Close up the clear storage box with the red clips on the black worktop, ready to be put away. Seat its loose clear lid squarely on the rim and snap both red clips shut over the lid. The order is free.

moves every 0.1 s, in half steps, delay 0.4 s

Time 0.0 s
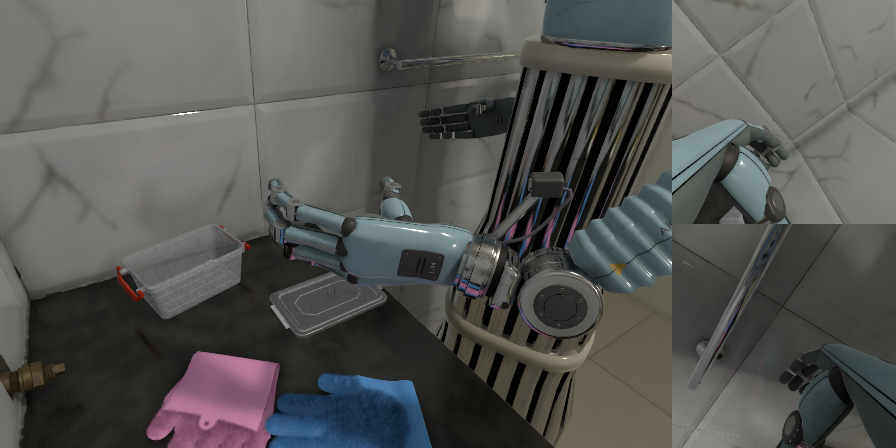C531 R559561469417493445446535577108t516523626i525655627m507655627r489656622l472656603e675508453 L497551353470492595595504530108t516477626i525345627m507345627r489344622l472344603e590501323

hold
E490495
E466482
E433465
E403449
E385439
E383438
E399447
E431464
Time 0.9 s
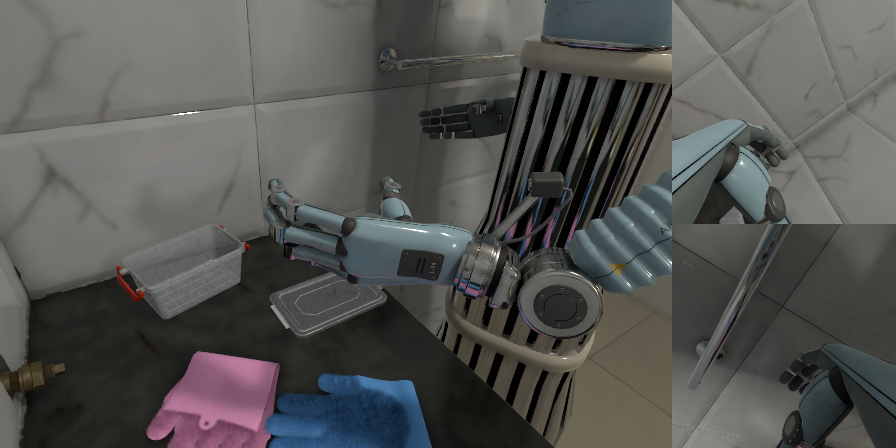C531 R559561469417493445446535577108t516523626i525655627m507655627r489656622l472656603e675508453 L497551354470492595595504530108t516477626i525345627m507345627r489344622l472344603e590501323

hold
L500500500
hold
hold
hold
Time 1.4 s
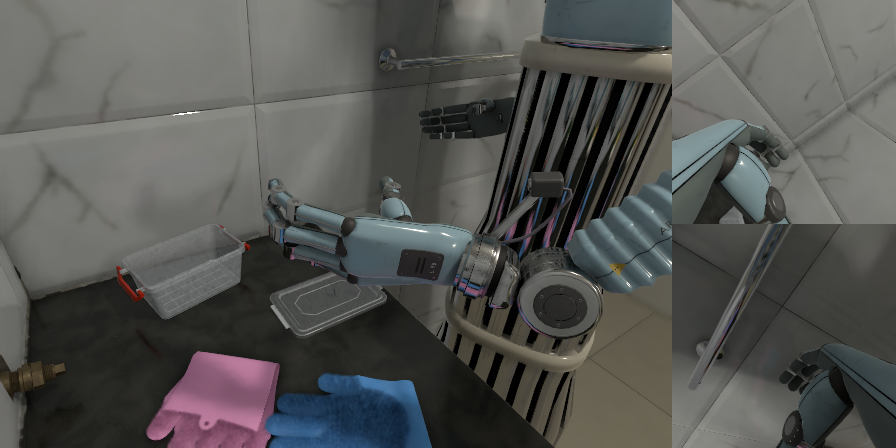C531 R559561469417493445446535577108t516523626i525655627m507655627r489656622l472656603e675509453 L497551354470492595595504530108t516477626i525345627m507345627r489344622l472344603e590501323

hold
Li500496499m500495500r500496499
Li501489495m499489496r498490495
Lm499489496r497490495
Li501490494m499489495r498490495
Li500490494m500492497r499493497
Li500490494m500493498r500495498
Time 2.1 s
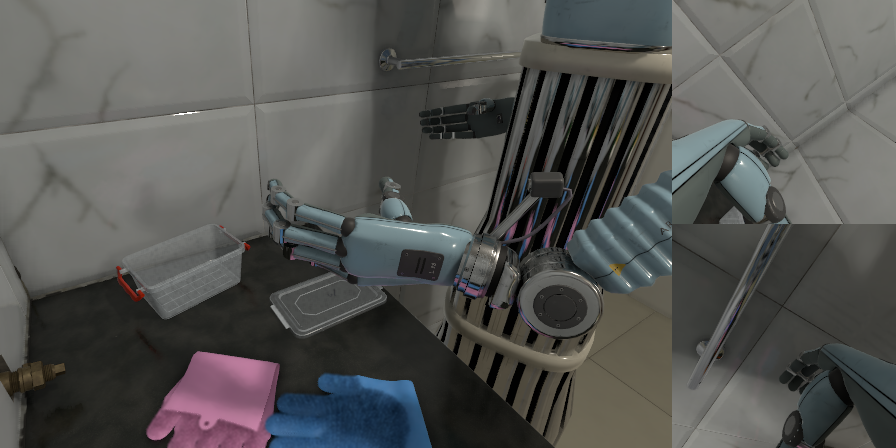C531 R559561469417493445446535577108t516523626i525655627m507655627r489656622l472656603e675509453 L497552354470492595595504530108t516477626i525340626m506339626r488340621l472344603e590501323

Li501490493m500495499r500496498
Li501491493m500496499r500496499
Li501491492m500496499r499496499
Li501492493m500496499r499497499
Lm500496499r500496498
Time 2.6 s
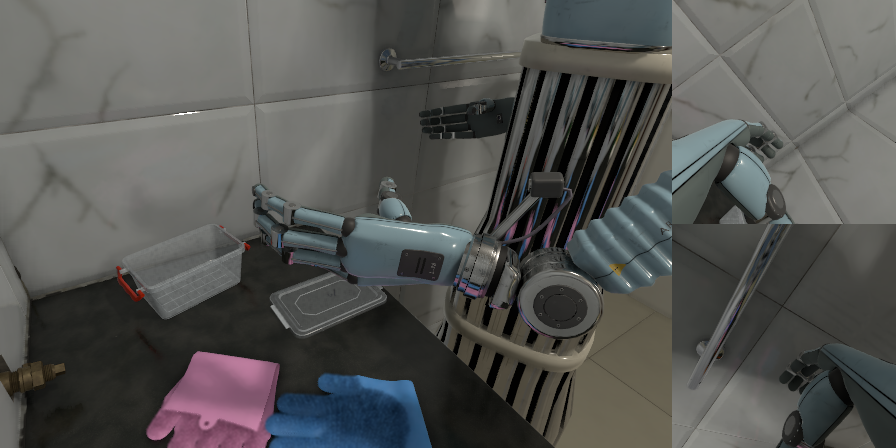C531 R559561469417493445446535577108t516523626i525655627m507655627r489656622l472656603e675509453 L497552354470492595595504530108t516478626i526323616m506326621r486328615l472344603e590501323

Li500496497m500496499r500496498
Li500497498m500496499
R499500498500498500500 L501498502498500501500i500497498m500497499r500497499
R490502486504490501500 L499496504492504502500i500497498m500497499r500497499
R480502472509480502500 L498492509485506506500m500497499r500497499
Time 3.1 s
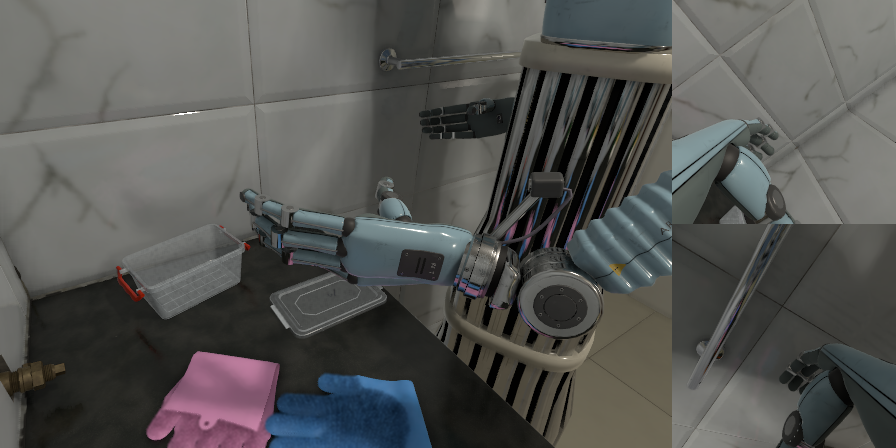C531 R559561469417493445446535577108t516523626i525655627m507655627r489656622l472656603e675509453 L497552353470492595595504530108t516477626i527312606m506319620r485321613l472344603e590501323

R472502460509472504500 L498490515479510508500m500497499r500497498
R468504453512468505500 L499488517474512510500m500497499r500497498
R465504450514466504500 L498488515472512510500m500497499
R465504450513464503500 L498488515474510510500m500497499
R465504450513464503500 L499486517474510510500m500497499
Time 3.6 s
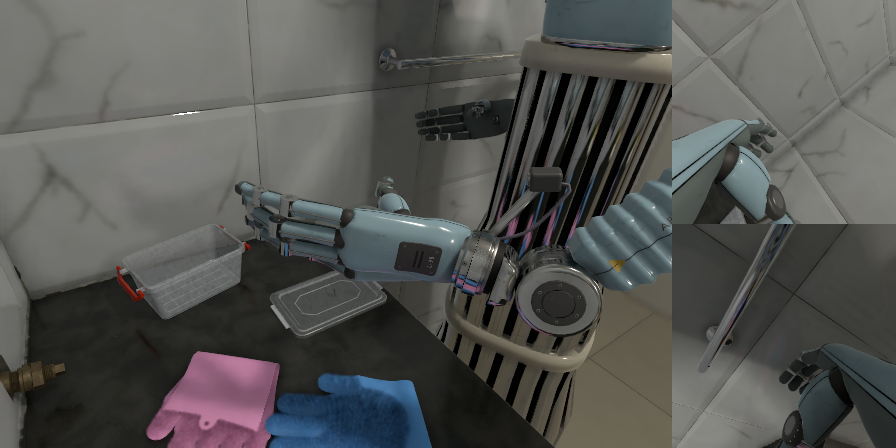C531 R555561462425495434436531570108t516523626i525655627m507655627r489656622l472656603e673511460 L497551356475501597596510525108t516477626i528307603m506314618r485316611l472344603e589500321

R465502450514466504500 L497486519472512510500m500497499
R465502450514466504500 L497486519472512510500m500497499
R463502450515466502500 L499488517474512510500m500497499
R463502458519470503500 L499488517474512510500m500497498
R466500468526474503500 L499486517474512510500m500497498
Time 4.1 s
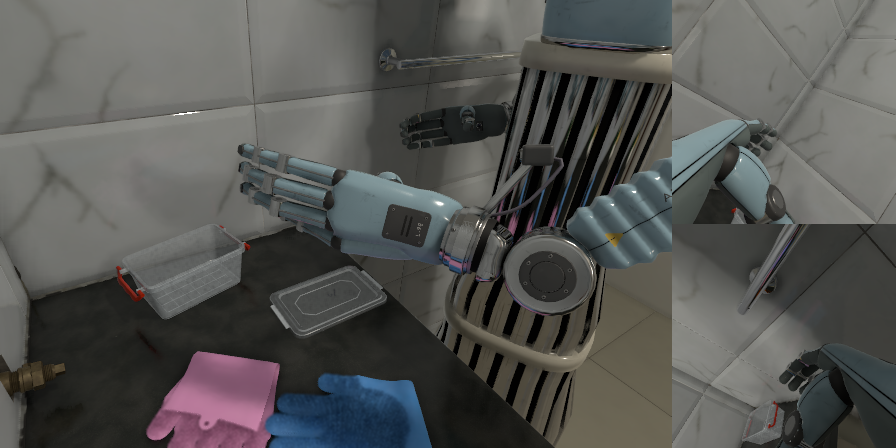C531 R547562447451502413415520549108t516523626i525655627m507655627r489656622l472656603e662516477 L497548360484525595596524510108t516477626i528307603m506309616r485314609l472344603e588495317

R470498481532482503500 L499486519474510510500
R473494493535490505500 L499488519472510510500
R474494497535494507500 L501488518472512510500
R474494497537494506500 L501488518474512510500
R474494497537494506500 L499488519474512510500
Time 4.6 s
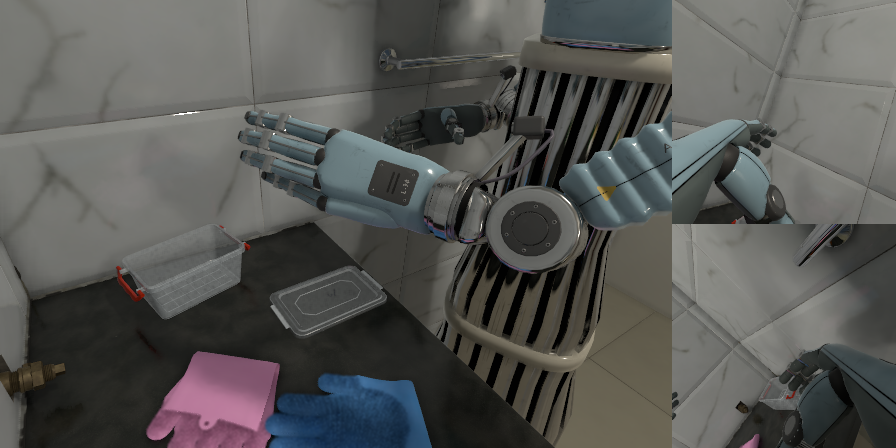C531 R538564436474521406404509528108t516523626i525655627m507655627r489656622l472656603e648518490 L497546365491548587594533492108t516477626i528307603m506304614r485314609l472344603e588489313

R475496499535494507500 L500488521474512510500
R476496496535494505500 L500488521474510510500
R476496496537494504500 L500488521474510510500
R476496494535494507500 L500486521472512510500
R474496495535494507500 L500488521472512510500
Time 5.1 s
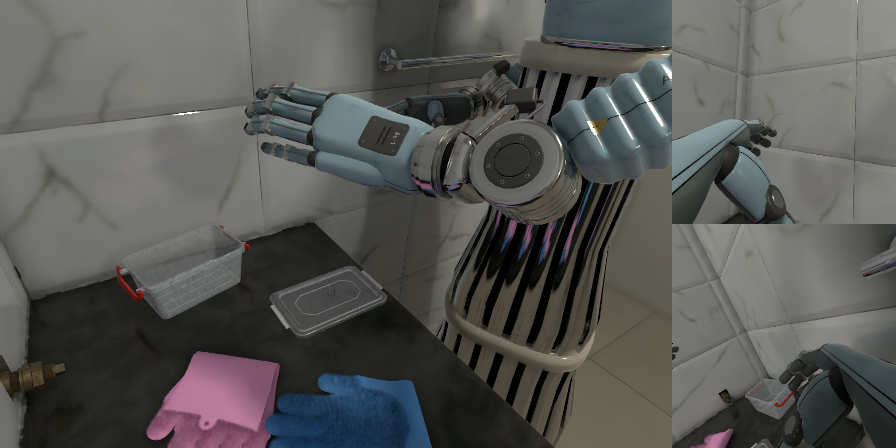C531 R531564436477550417403494523108t516523626i525655627m507655627r489656622l472656603e642519492 L497544370495569572588537471108t516477626i528307603m506304614r485314609l472344603e586482309

R476496494535494505500e463500517 L500490521474512510500
R476496494537492504500 L500488521474512510500
R476496494537492506500 L502488522474512510500
R476496494535494507500 L502490522474512510500
R477498494535494505500 L502490520474512511500
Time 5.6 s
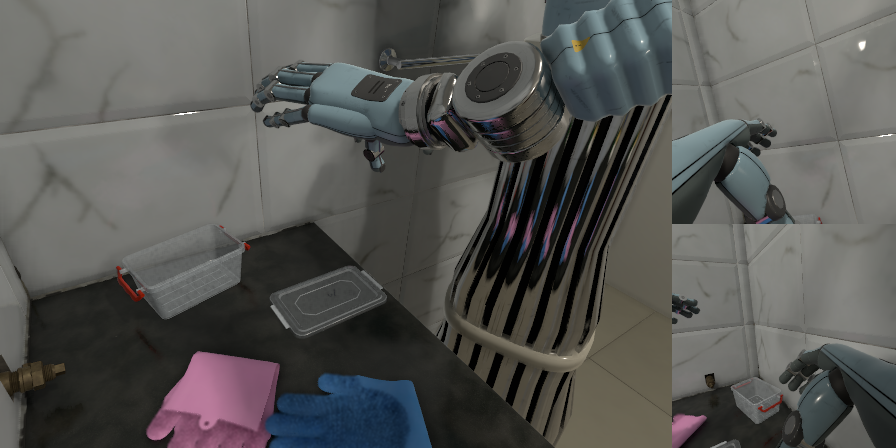C531 R524564435478575437402483513108t516523626i525655627m507655627r489656622l472656603e634519495 L497541375494585552581534452108t516477626i528307603m506304614r485314609l472344603e582475305

R475498492535494507500 L502488520474510511500
R475498493535494507500 L500490523472510510500
R476496494535494507500 L500490523474512510500
R473484501532498512500 L502492522474512510500
R472470504532502518500 L502492522474512510500
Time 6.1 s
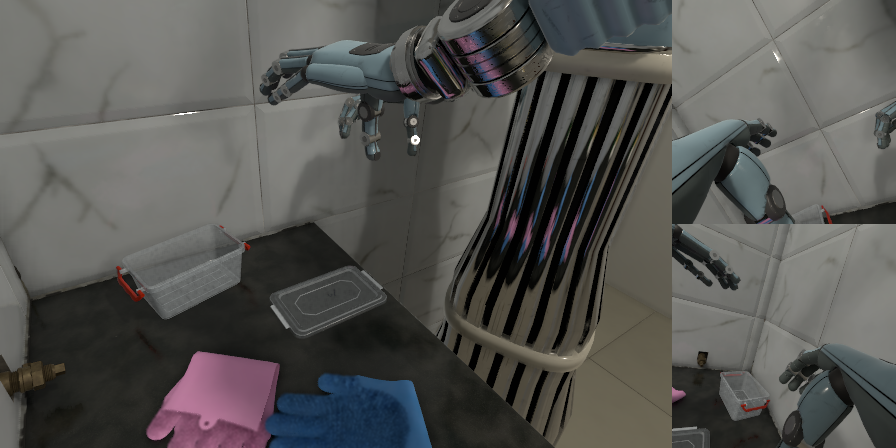C531 R517564435477591465403475499108t516523626i525655627m507655627r489656622l472656603e623519497 L497539379490595529572527436108t516477626i528307603m506304614r485314609l472344603e576467302

R473462506529504523500e489508482 L504490522474512510500
R471458508525504524500e491506482 L502490522474512510500
R468456513525506524500e494508479 L500492523472512510500
R470458511525506524500 L502494522474512510500
R475466507520504519500 L503494518481508507500
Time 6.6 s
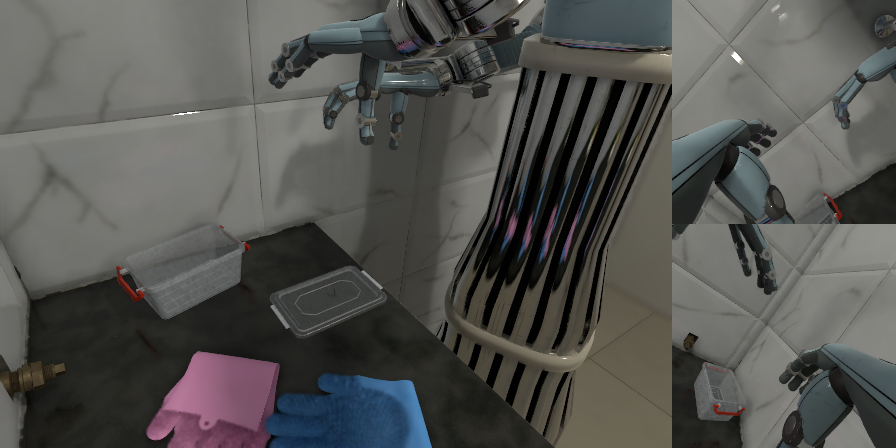C531 R509558436464593494407464489108t516523626i525655627m507655627r489656622l472656603e617521494 L497537384483598504562514423108t516477626i528307603m506304614r485314609l472344603e564458301

R483476505515502515500 L503496510487506504500e463480510
R493488504508502508500 L501498504e477484507
Le492494502
hold
hold
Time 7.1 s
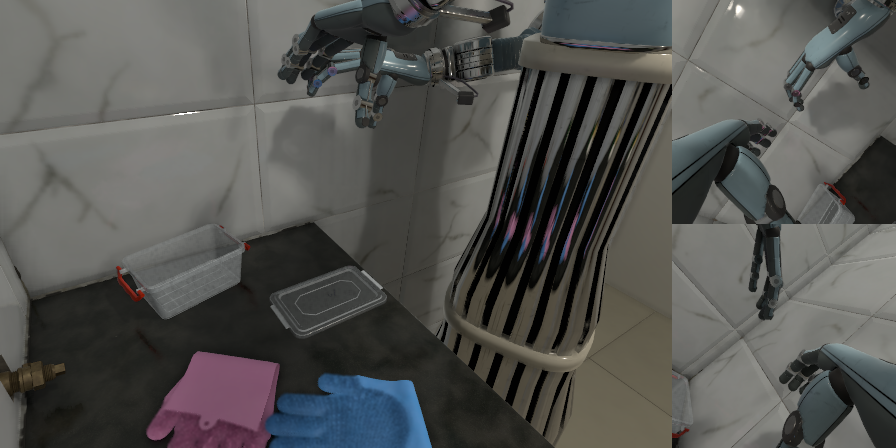C531 R501548440447583515416449484108t516523626i525655627m507655627r489656622l472656603e615523489 L496535388475596485554501416108t516477626i528307603m506304614r485314609l472344603e550450304

R500502500
R500508500e511512488 L501506502
R500516500e521526478 L501516502e512530497
R502524499e522534475 L500524500e517542495
R502530499e520540476 L502530499e513546496
R500538500e520546474 L500538500e510550497
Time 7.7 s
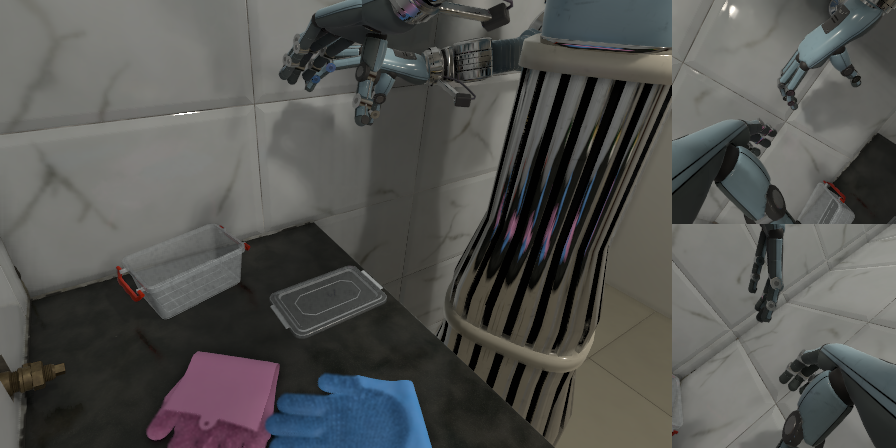C531 R500548440446583516416448484108t516523626i525655627m507655627r489656622l472656603e615524488 L497535388475596485553501415108t516477626i528307603m506304614r485314609l472344603e549450304

R500546500e519548472 L499546502e510556499
R501550502e519548472 L501550502e510560499
R501546502e516546475 L502546499e508554500
R502540499e512544482 L502540499e506546498
R502538499e508542485 L500538500e504544499
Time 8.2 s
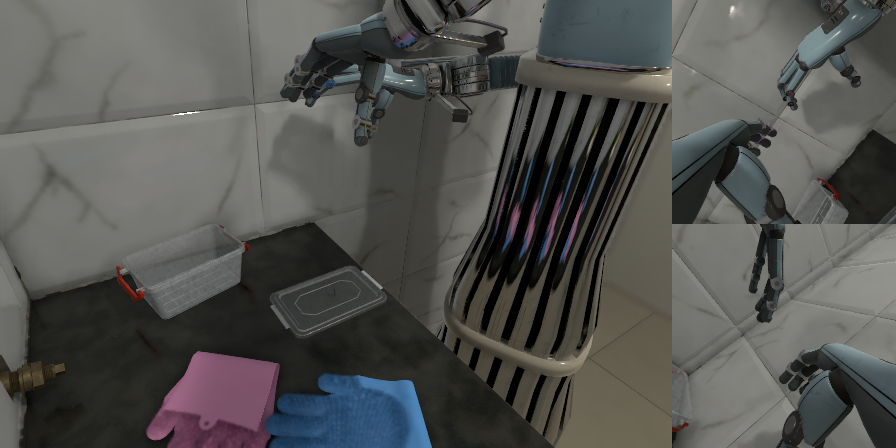C531 R500557440446583516416449484108t516523626i525655627m507655627r489656622l472656603e621536480 L496544388475596485553501415108t516477626i528307603m506304614r485314609l472344603e552464303

R500540500e508542485 L500538500e504546499
R500538500e507542488 L500538500e504544499
R500540500e507542488 L500540500e504544499
R501538502e505542488 L501538502e504544499
R501540502e507542488 L501540502e504544499
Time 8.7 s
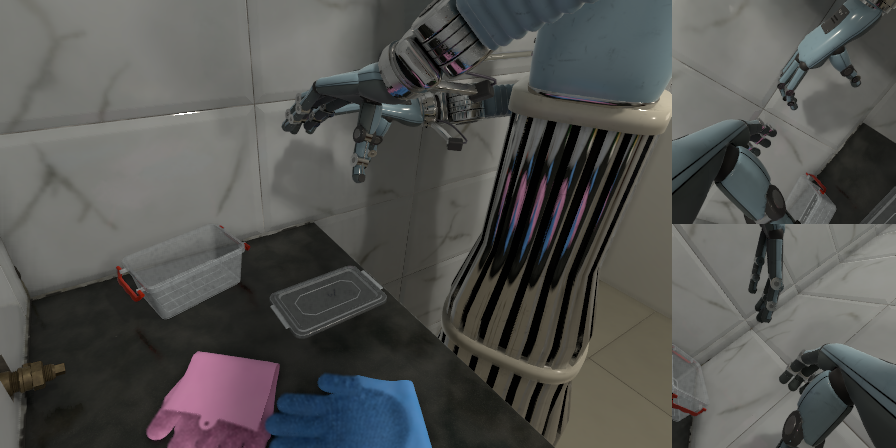C531 R501569440446583516416448484108t516523626i525655627m507655627r489656622l472656603e624548475 L497557388475596485553501415108t516477626i528307603m506304614r485314609l472344603e554478303

R500538500e505542488 L500538500e504542499
R500542500e507542488 L500540500e504544501
R500540500e505542488 L502540499e504544501
R500540500e505542488 L500542500e504546501
R502538499e506542490 L501538502e504544501
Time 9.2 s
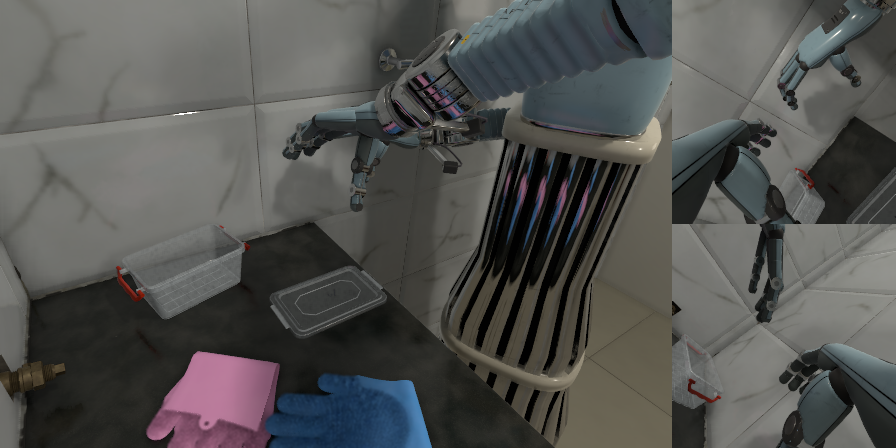C531 R500581440446583516416448484108t516523626i525655627m507655627r489656622l472656603e625560471 L497568388475596485553501415108t516477626i528307603m506304614r485314609l472344603e555490303

R502542501e506542490 L501540502e504544501
R501538502e504542491 L500538500e502542499
R500538500e504542491 L500538500e504542501
R500540500e504542491 L502540499e504542501
R500544500e504542486 L502542499e504546501
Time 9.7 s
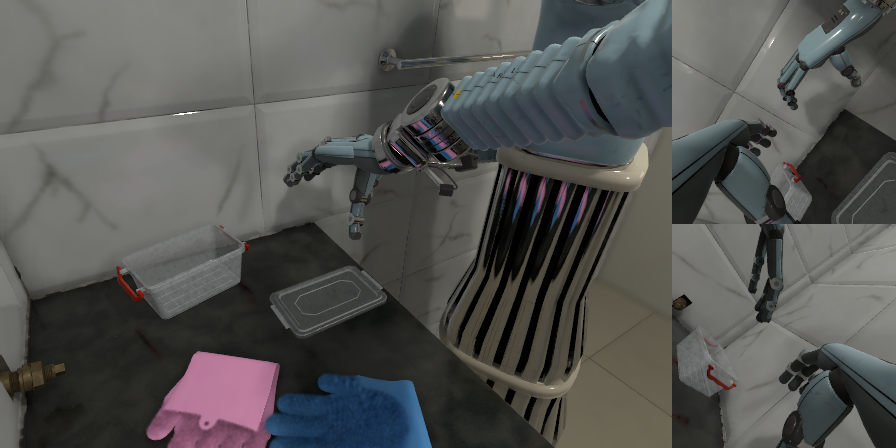C531 R501592440446583516416448484108t516523626i525655627m507655627r489656622l472656603e627571468 L497579388475596485553501415108t516477626i528307603m506304614r485314609l472344603e557502303

R500544500e504542486 L501542502e504548501
R500542500e505542488 L501542502e504546501
R501540502e505542488 L500542500e504544501
R500538500e505542488 L500540500e504544501
R502540499e503542489 L500540500e506544500
